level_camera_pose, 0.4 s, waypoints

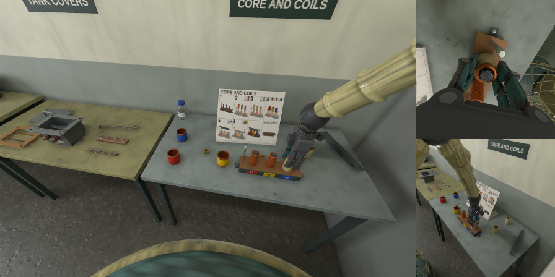R 354 546 449, 0 100 0, -19 0 -98, 41. Base. Camera 641, 0 68 73, 100 0 0
R588637362500600500481500402041 B500500500

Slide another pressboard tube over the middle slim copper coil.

R589635362500600500481500402064
